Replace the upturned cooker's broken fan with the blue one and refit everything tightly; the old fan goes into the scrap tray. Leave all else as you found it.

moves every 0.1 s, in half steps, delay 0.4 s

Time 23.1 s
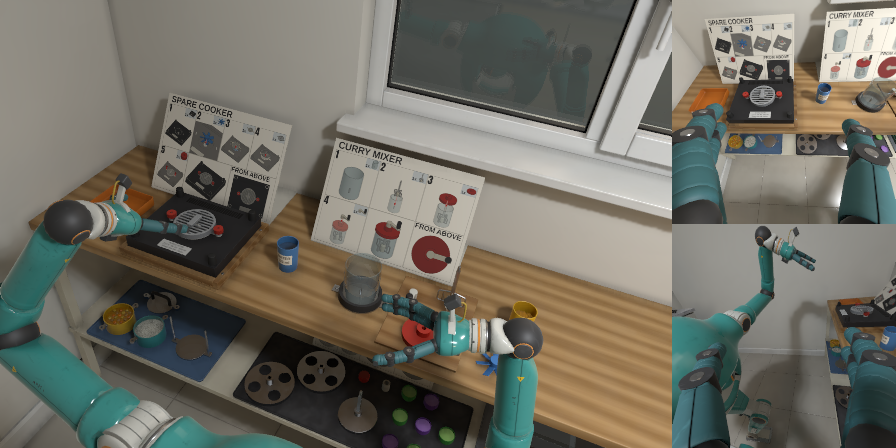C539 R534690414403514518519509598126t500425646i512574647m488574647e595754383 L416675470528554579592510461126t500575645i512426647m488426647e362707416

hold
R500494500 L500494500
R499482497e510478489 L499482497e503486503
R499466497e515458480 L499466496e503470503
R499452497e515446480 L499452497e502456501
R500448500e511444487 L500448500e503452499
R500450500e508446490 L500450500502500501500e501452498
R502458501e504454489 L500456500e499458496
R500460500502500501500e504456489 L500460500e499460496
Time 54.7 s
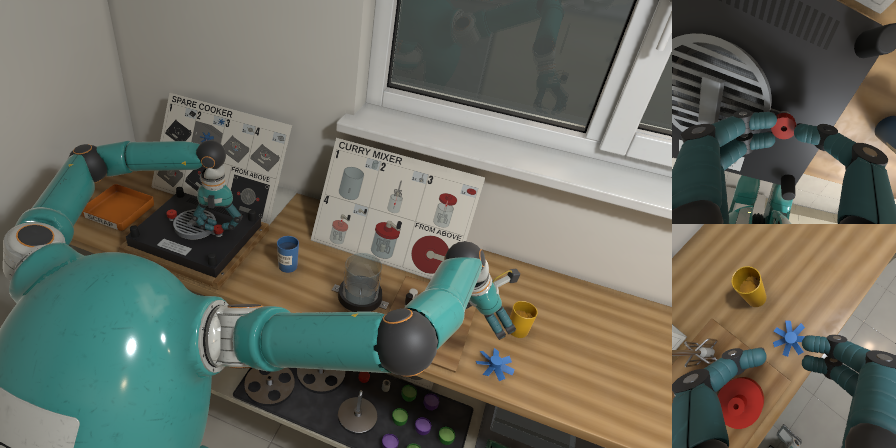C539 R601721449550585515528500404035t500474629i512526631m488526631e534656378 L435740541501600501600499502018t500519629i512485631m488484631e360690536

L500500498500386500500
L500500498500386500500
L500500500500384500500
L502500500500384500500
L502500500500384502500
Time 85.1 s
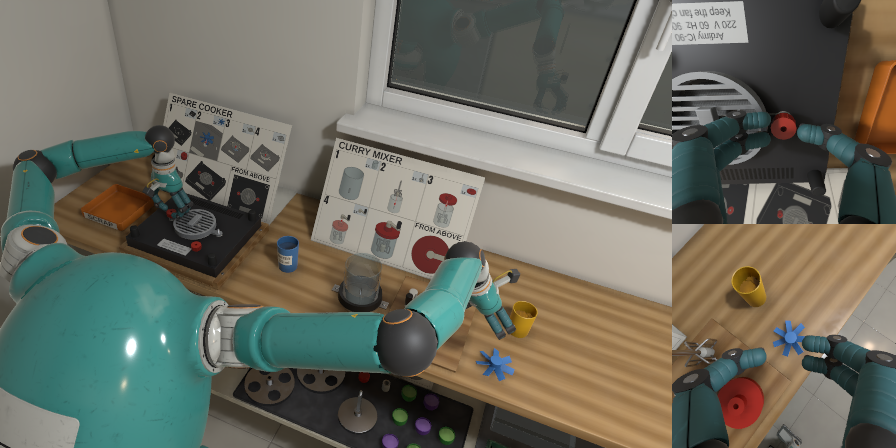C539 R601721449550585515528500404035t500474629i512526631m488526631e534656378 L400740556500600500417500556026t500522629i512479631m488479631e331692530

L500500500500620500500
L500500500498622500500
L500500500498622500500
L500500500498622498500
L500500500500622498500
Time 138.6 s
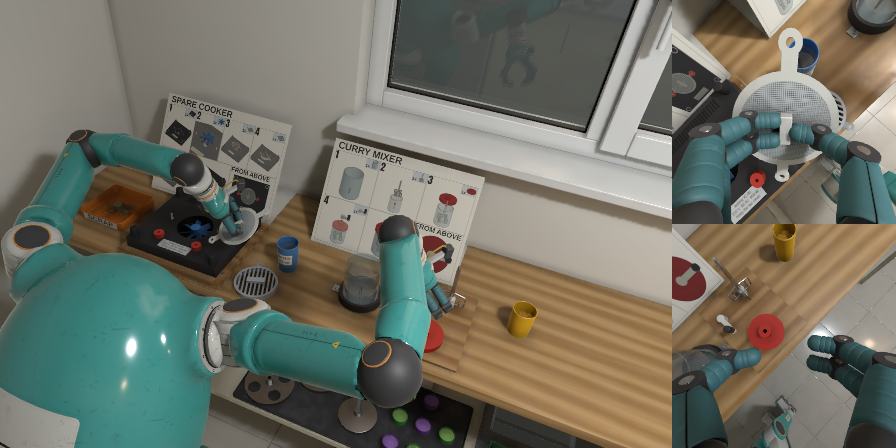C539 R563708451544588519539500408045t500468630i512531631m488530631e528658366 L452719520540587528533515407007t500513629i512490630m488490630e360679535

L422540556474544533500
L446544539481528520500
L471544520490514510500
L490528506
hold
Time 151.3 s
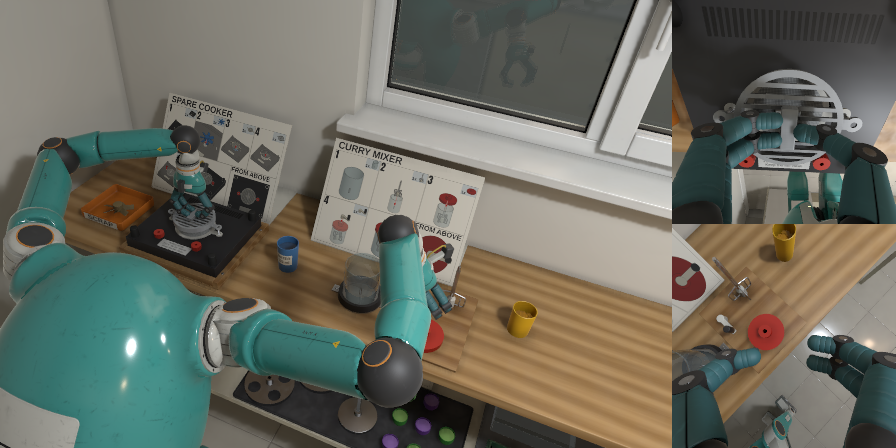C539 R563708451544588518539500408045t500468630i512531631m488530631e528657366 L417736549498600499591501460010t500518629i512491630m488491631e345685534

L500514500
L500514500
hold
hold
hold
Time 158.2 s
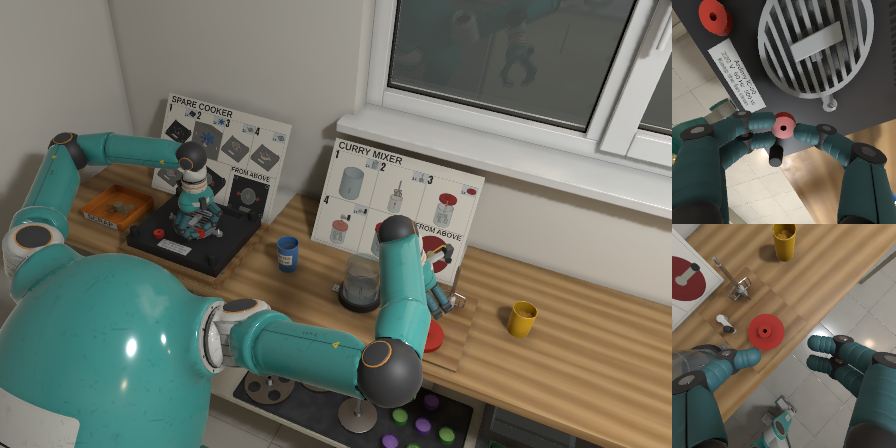C539 R563708451544588518539500408045t500468630i512531631m488530631e528658366 L426734529500600500571500571017t500518629i512484631m488484631e352681534

L519502527502394500500
L519502525502394498500e515490499
L517502524502398498500
L517502524502406500500
L517508524500428500500
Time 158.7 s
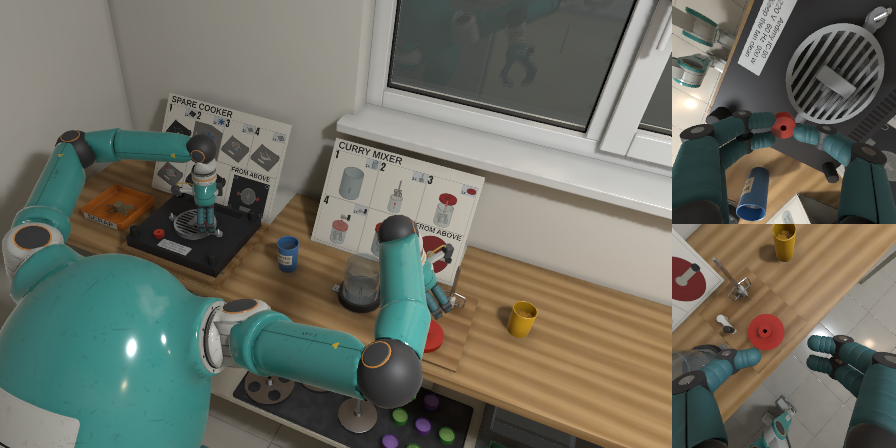C539 R563708451544588518539500408045t500468630i512531631m488530631e528658366 L430733535499600500491500600017t500518629i512484631m488484631e357680535

L514510522500454498500
L508508512502478500500
L502502502502492500500
hold
L500500500
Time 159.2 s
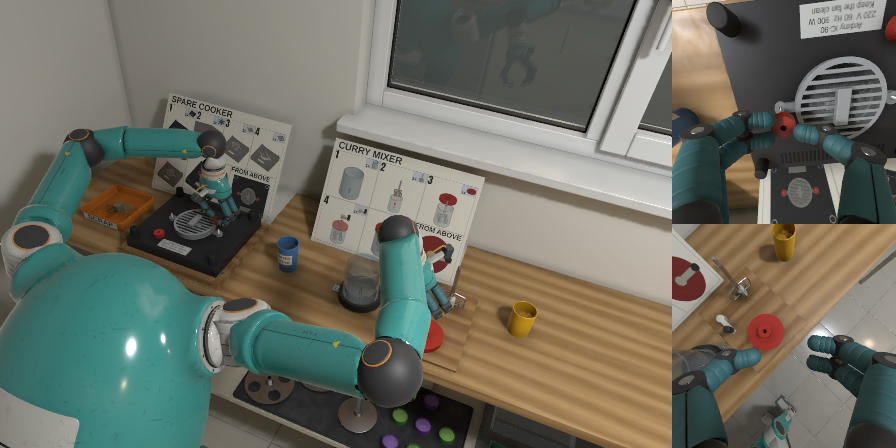C539 R563708451544588518539500408045t500468630i512531631m488530631e528657366 L435733542500600500413500550017t500518629i512484631m488484631e362679535

hold
hold
hold
hold
hold
L497502495
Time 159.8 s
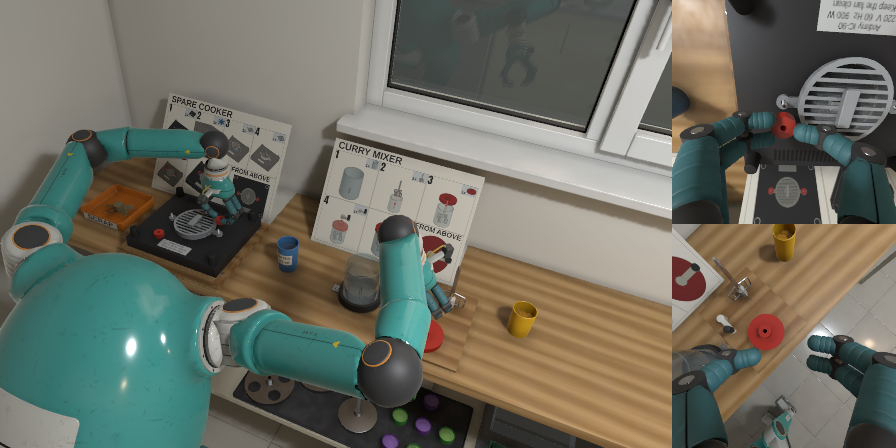C539 R563708451544588518539500408045t500468630i512531631m488530631e528657366 L436734544500600501408500540017t500518629i512484631m488484631e362679535

L494504490
L492506488
L494506488
L496504491
L499502494m500512493
L500504498
L500508498
L500512500
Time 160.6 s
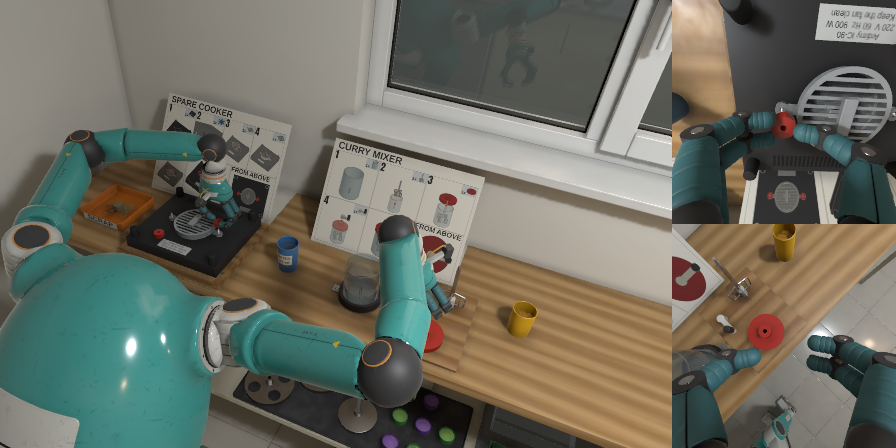C539 R563708451544588518539500408045t500468630i512531631m488530631e528657366 L435736541500600501408500540017t500518629i512484631m488484631e361679535

L500514500
L500514500
L500514500
hold
hold
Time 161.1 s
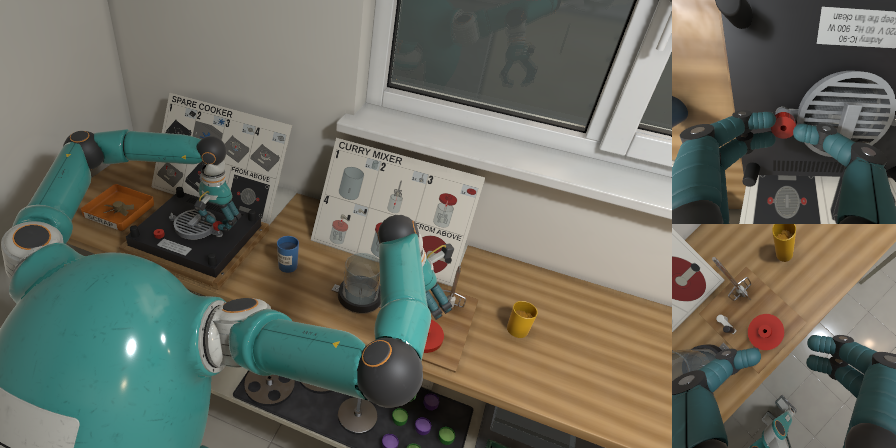C539 R563708451544588518539500408045t500468630i512531631m488530631e528657366 L435737541500600501408500540017t500518629i512484631m488484631e361680535

L500502500498548500500
L500502500498596500500
L500502502498616500500e500500500
L500502500498620500500
L500502500498620500500
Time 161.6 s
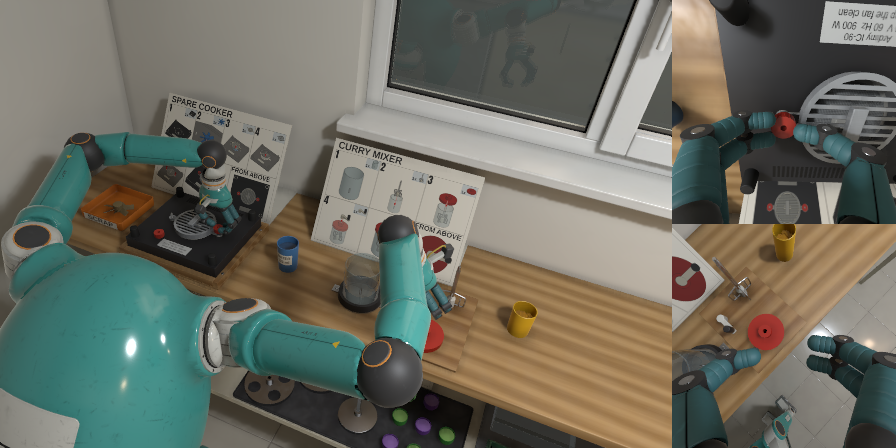C539 R563708451544588518539500408045t500468630i512531631m488530631e528657366 L435740541500600501408500540017t500518629i512484631m488484631e361681535

L500502500498618498500
L500502500498618498500
L500502500500618500500
L500502500500618500500
L500502502498618500500
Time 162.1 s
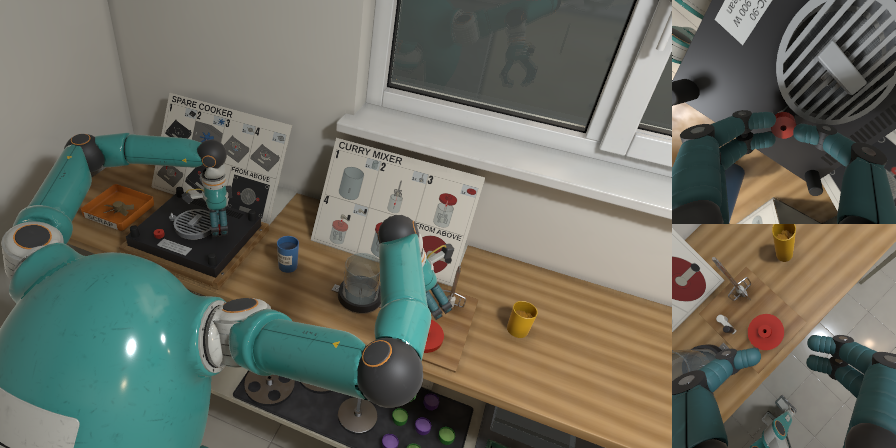C539 R563708451544588518539500408045t500468630i512531631m488530631e528657366 L435740541500600500484500599017t500518629i512484631m488484631e361683535

L500502502498618500500t500488494e500502500
L500502502498618500500
L500502502498618498500
L500502502498618498500
L500502502498616500500
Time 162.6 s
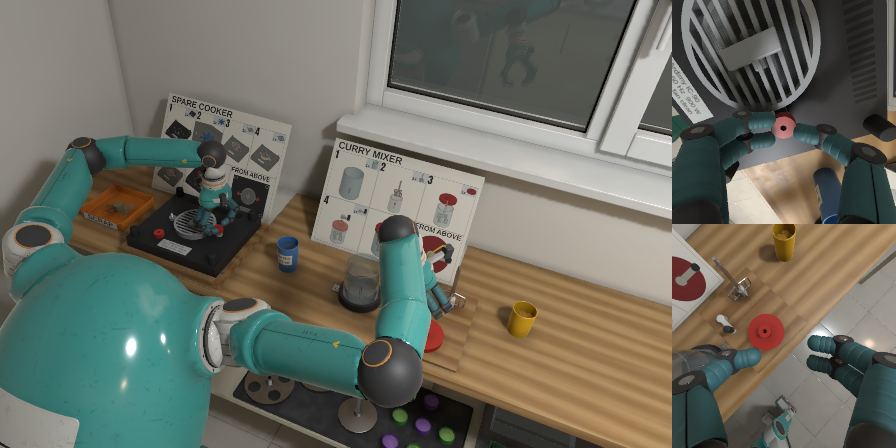C539 R563708451544588518539500408045t500468630i512531631m488530631e528657366 L435740541500600499580500560017t500518629i512484631m488484631e361685535

L502504502500618500500
L502504502500618500500e500500500
L502502502498620500500
L502502502498618500500
L502504500498616498500
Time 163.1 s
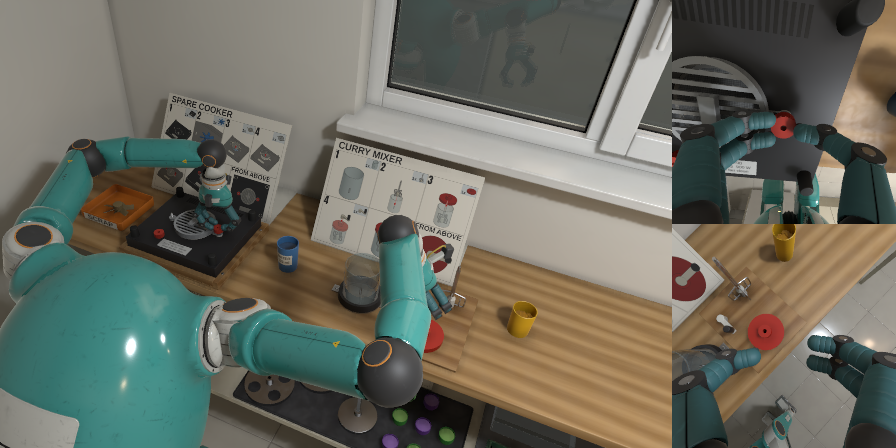C539 R563708451544588518539500408045t500468630i512531631m488530631e528657366 L435740540500600499590499457017t500518629i512484631m488484631e361686535

L502504500498618498500
L502504500498618500500
L502504500500618500500e500500500
L502504500498620500500
L500504500498618500500
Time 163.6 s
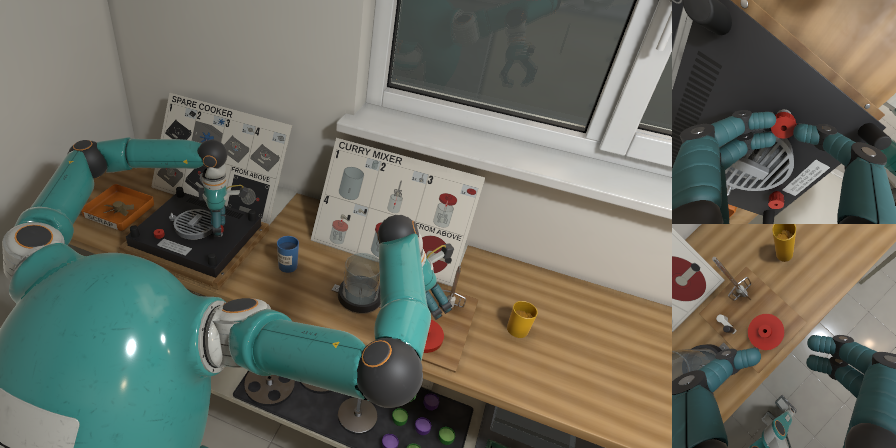C539 R563708451544588518539500408045t500468630i512531631m488530631e528657366 L435740540500600499505499400017t500518629i512484631m488484631e361687535

L500504500498610500500t500491495i500508496m500509494
L500504500500570500500t500497499i500503499m500503499
L500504500500528500500t500501500i500499500m500499500
Lt500502500i500498500m500498500
Lt500504500i500496500m500496500
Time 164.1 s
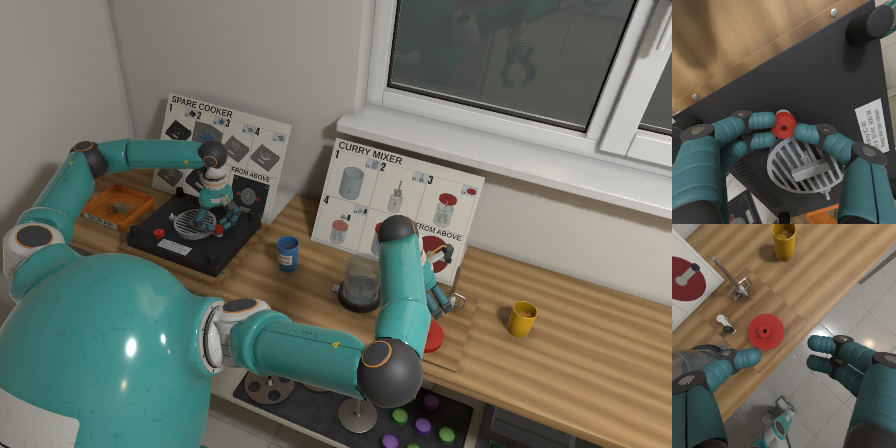C539 R563708451544588518539500408045t500468630i512531631m488530631e528658366 L435740541499600500414499450017t500518629i512484631m488484631e361688536

Lt500504500i500496500m500496500
Li500496500m500496500
Lt500501500i500498500
L502498500500490500500
L502498500500450500500
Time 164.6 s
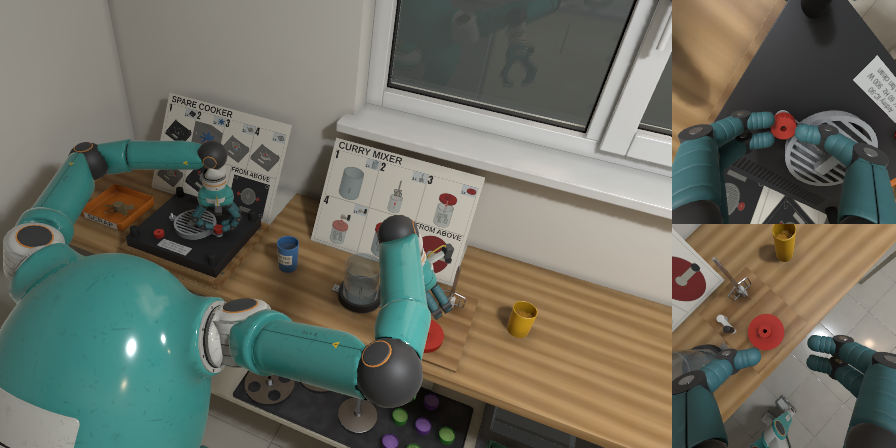C539 R563708451544588518539500408045t500468630i512531631m488530631e528658366 L435740541499600500402499479021t500520629i512482631m488483631e361688536

L500500500500406500500e498492500
L500500500502384500500
L500500500502378500500t500499500
L500500500502378500500
L500500500502380500500
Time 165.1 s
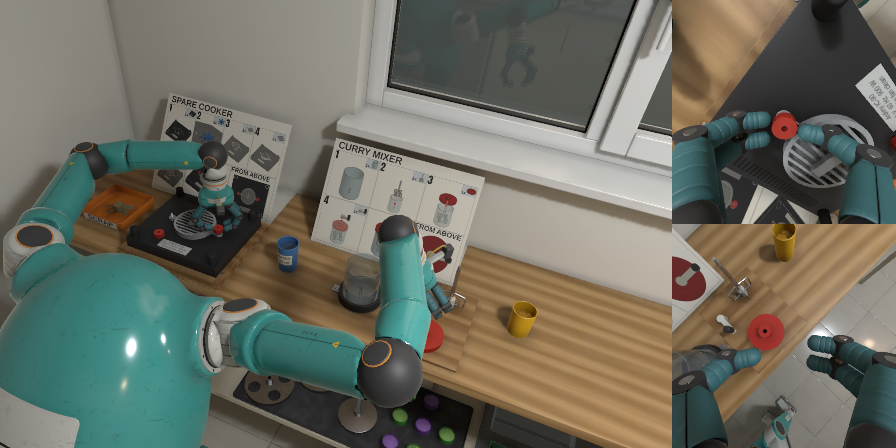C539 R563708451544588518539500408045t500468630i512531631m488530631e528658366 L435740541499600500404499472027t500523629i512479631m488479631e361688536

L500500500500378500500
L500500500500378500500
L500500500502378502500e496490499
L500500500502380502500
L500500500502380500500
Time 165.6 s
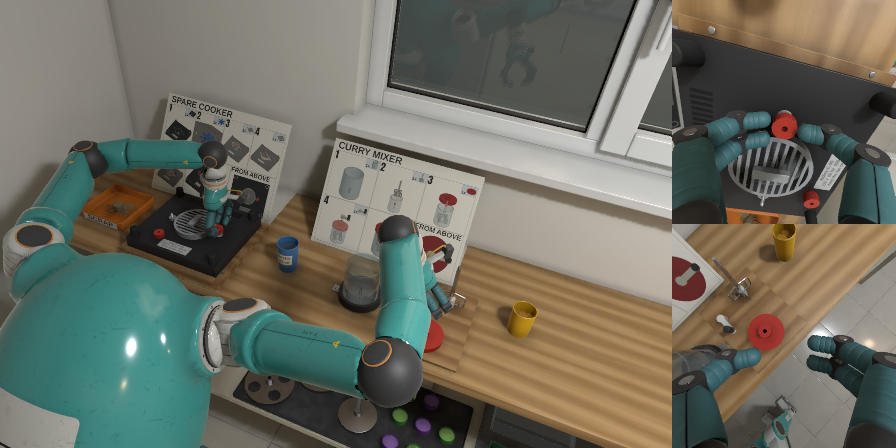C539 R563708451544588518539500408045t500468630i512531631m488530631e528657366 L435740541499600500489500401026t500522629i512479631m488479631e361687535

L500500500500378500500
L500500500500378500500
L500500500502378502500
L500500500502378502500e496490499
L500500500502378500500
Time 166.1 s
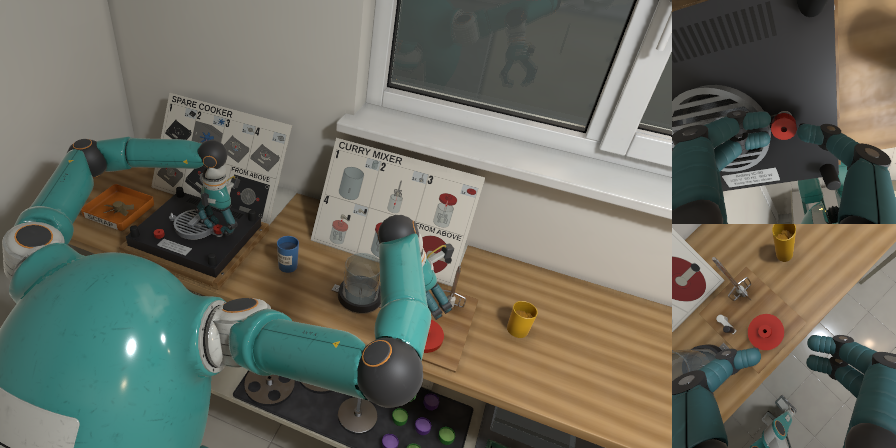C539 R563708451544588518539500408045t500468630i512531631m488530631e528657366 L435740541500600499584500446026t500522629i512479631m488479631e361686535

L498500502502378500500
L500500500500380500500t500496500i500505499m500505499
L500500500500380502500t500495500
L500500500502386502500i500505500m500505500
L500500500502428500500t500502500i500505500m500505500e498490500
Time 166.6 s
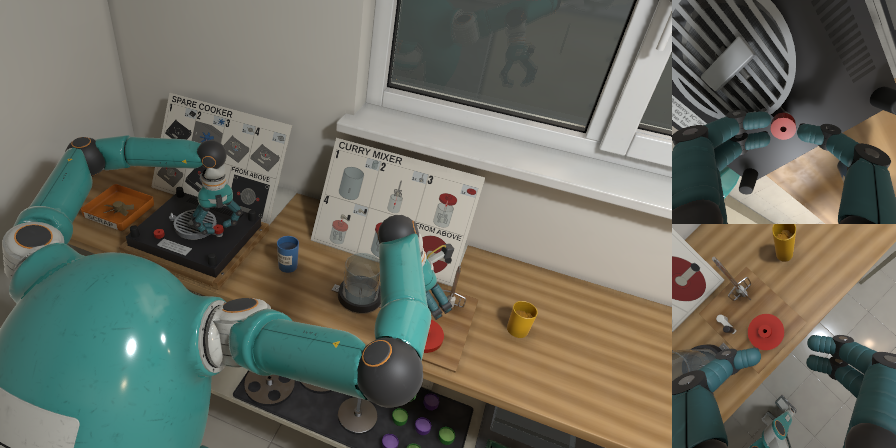C539 R563708451544588518539500408045t500468630i512531631m488530631e528657366 L435740541501600499590500543026t500522629i512479631m488479631e360685535

L500500498500474500500t500502500i500500501m500501500
L500502500t500496498i500503498m500503498
Lt500490495i500506496m500506496
Lt500488494i500509495m500509495
Li500510495m500510495
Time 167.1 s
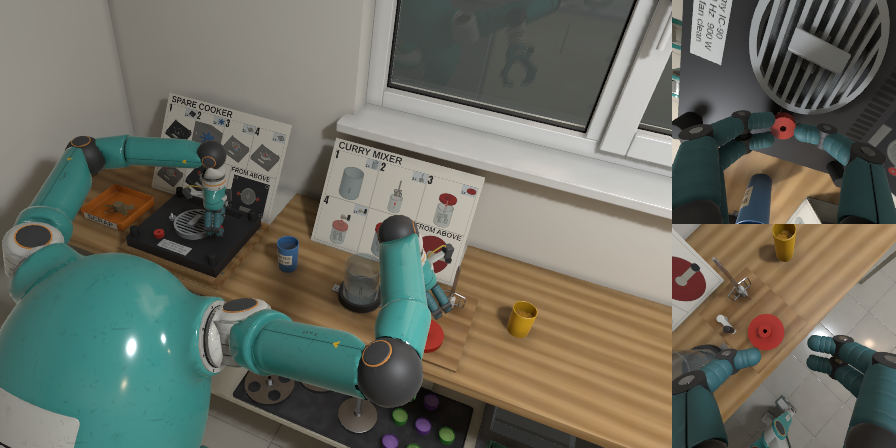C539 R563708451544588518539500408045t500468630i512531631m488530631e528658366 L435740541501600500504500600019t500519630i512484631m488483631e360683535

L500500500500526500500t500488494i500511495m500511495
L500500500500574500500
L500502500498608500500
L500502500498620500500m500512494
L500502500498622498500
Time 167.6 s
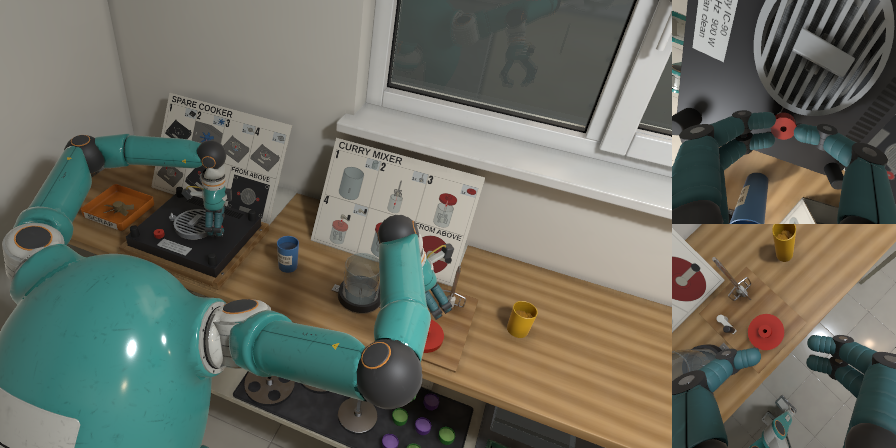C539 R563708451544588518539500408045t500468630i512531631m488530631e528658366 L435740541501600500502500600018t500519629i512484631m488484630e360683535

L500502500498622498500e498502500
L500502500498622500500
L500502500500622500500
L500502500498622498500
L500502500498620498500
